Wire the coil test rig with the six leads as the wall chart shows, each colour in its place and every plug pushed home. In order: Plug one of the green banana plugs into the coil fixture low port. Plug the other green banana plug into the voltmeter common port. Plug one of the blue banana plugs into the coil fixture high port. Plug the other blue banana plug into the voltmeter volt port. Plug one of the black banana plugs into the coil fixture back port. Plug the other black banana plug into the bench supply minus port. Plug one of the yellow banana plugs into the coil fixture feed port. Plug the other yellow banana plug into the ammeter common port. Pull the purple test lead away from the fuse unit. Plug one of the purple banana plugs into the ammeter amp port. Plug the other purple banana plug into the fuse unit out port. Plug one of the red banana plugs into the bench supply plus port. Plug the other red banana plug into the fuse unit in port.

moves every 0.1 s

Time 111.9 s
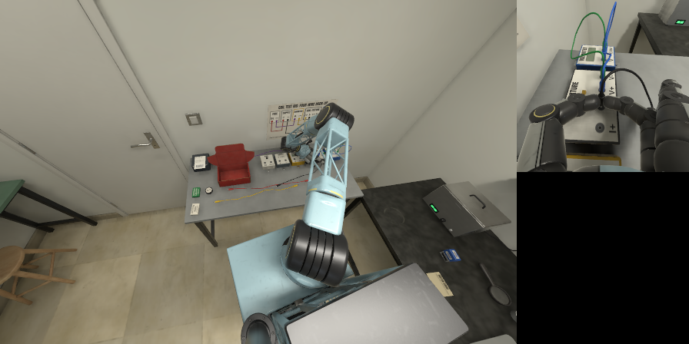C553 R604734474582555516518501402003t500484659i530606672m500510661r470595676e576605399

R499502499498500508500
R499502499499500505500
hold
hold
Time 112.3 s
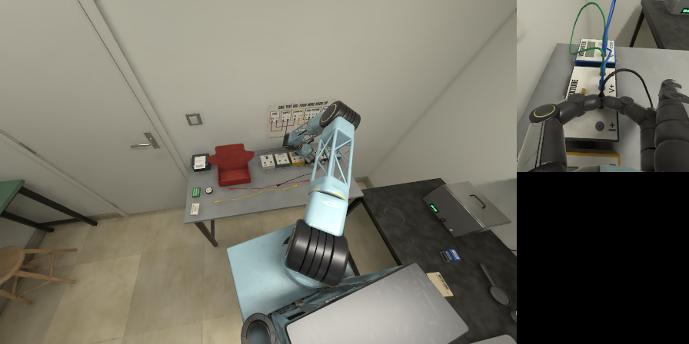C553 R603734474578561515518501402003t500484659i530606672m500510661r470595676e580602398

hold
hold
hold
R499503500
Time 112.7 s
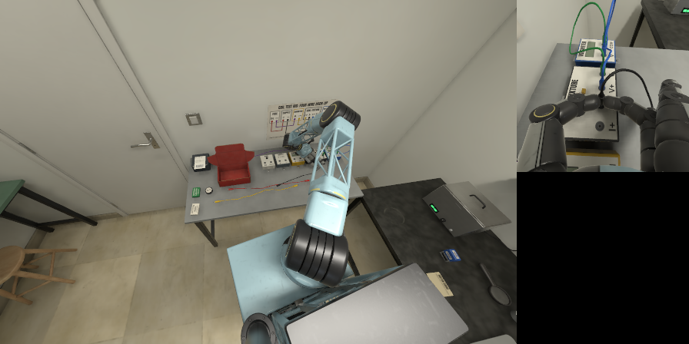C553 R603734474578561515518501402003t500484659i530606672m500510661r470595676e580602398

R499504500
R498505499
R498506499
R499508499
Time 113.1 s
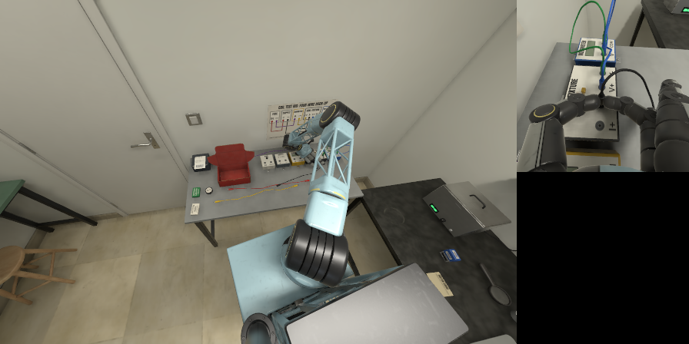C553 R603735474578561515518501402003t500484659i530606672m500511661r470595676e579603398

R499507499
R500508500
R500509500
R500511499
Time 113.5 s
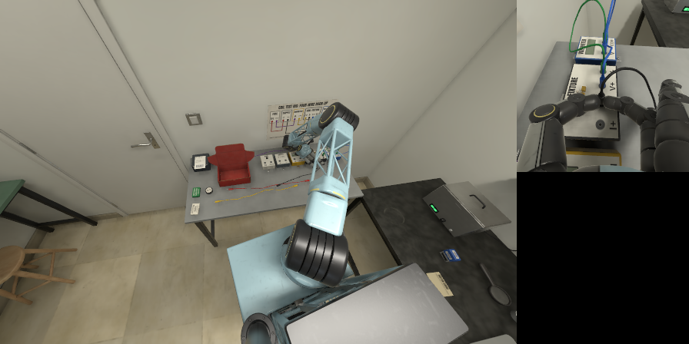C553 R603736474578561515518501402004t500484659i530606672m500511660r470595676e579604398

R501511499
hold
hold
hold
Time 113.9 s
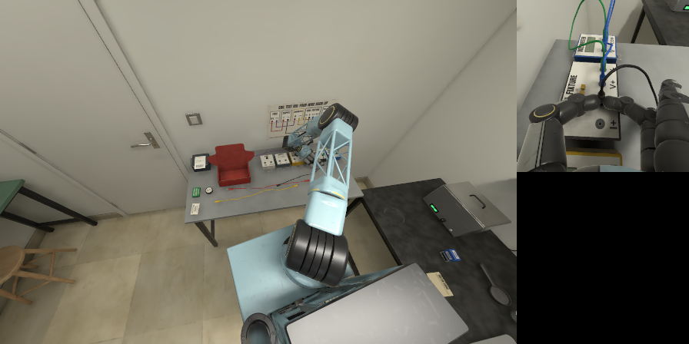C553 R603737474578561515518501402004t500484659i530606672m500511660r470595676e579605398

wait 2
R501506500
hold
R501507499
R501508499
hold
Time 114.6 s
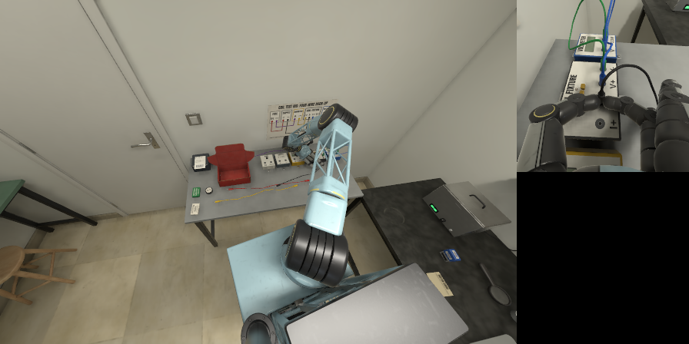C553 R603738474578561515518502402004t500484659i530606672m500511660r470595676e579606399

hold
hold
Rt500515491i500502499m500479487
R501503500t500505497i500501500m500492496
Rt500499500m500499500
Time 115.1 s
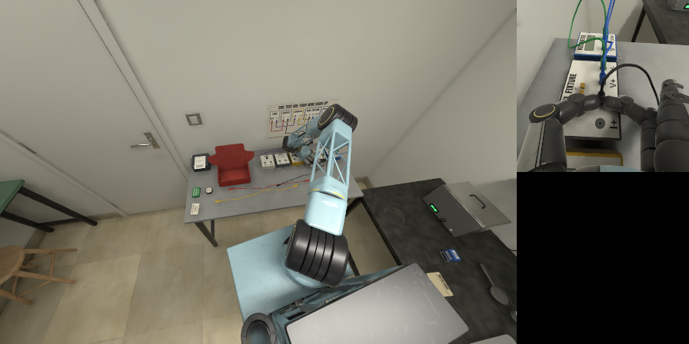C553 R603738474578561515518501402004t500483659i530607671m500510661r470595676e579606399

R501502500m500501500
Rt500499500
Rt500498500m500502500
R498498499t500496500m500504500
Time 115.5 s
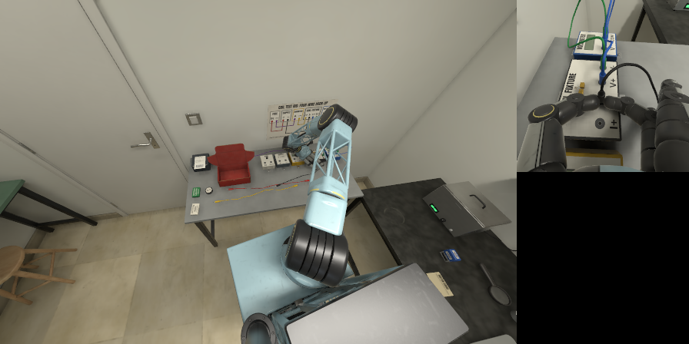C553 R603739473577561515518501402005t500483658i530606672m500511661r470595676e579606398

R495496499t500492500i500507496m500508500r500510495
R489492499t500490500i500507495m500510500r500519489
R483488499t500495500i500513490m500507500r500520488
R476482500t500499500i500513489r500519487
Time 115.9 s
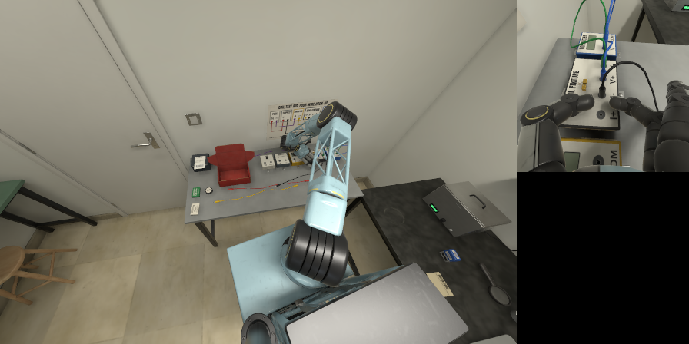C553 R598735473577561515519501402023t500474658i530615665m500521661r470613666e577604399

R472477500500500501500i500511491r500513491
R469477496499499504500i500507494r500508494
R469482490497499508500t500501500i500504497r500504497
R472489483496499513500e517477489
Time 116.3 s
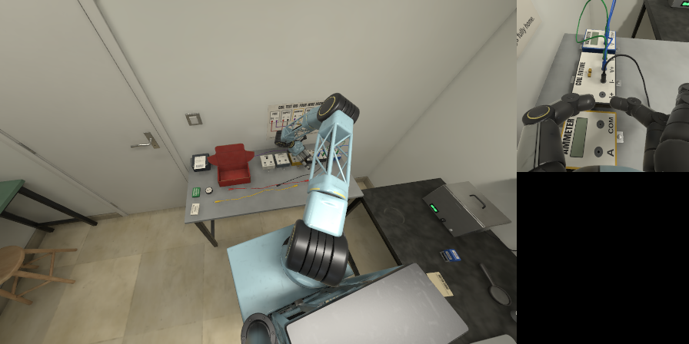C553 R585727470573567515520501402023t500475658i530625657m500521661r470624658e575595398

R475496477495498517500r500501499
R478500473494498519500
R478500473494498519500
R478501473494497519500
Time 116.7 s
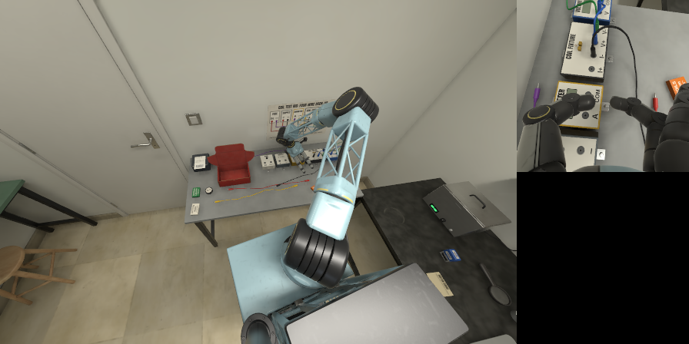C553 R576727461556582512523499403022t500476658i530625657m500521661r470624658e586586392

R478501473493497520500
R478501472493497520500
R477501473492497520500e537500479
R477502474492497519500e537505479
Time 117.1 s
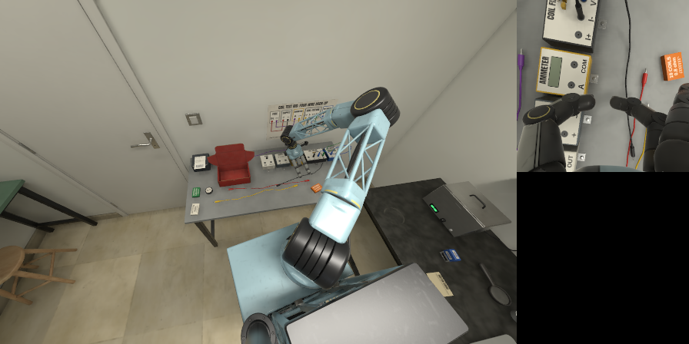C553 R566727449530595505529496404022t500476658i530625657m500521661r470624657e599583384

R478502474492497519500
R478503473492496519500
R478502473492496519500
R478503473491497519500
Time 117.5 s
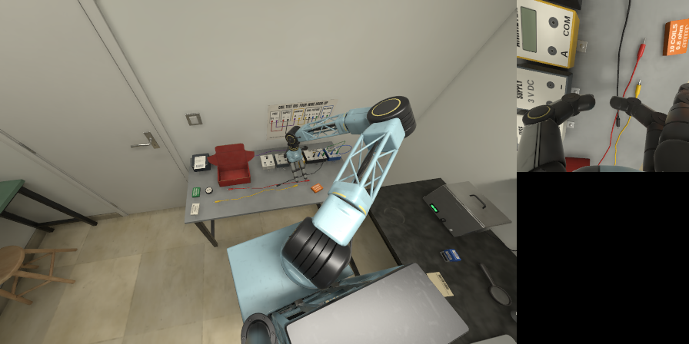C553 R556727438507600496535494407022t500476658i530625657m500522661r470624657e611586377

R478502474491497519500
R477503474491496519500
R477502474491496518500
R477503474490496518500e527538484
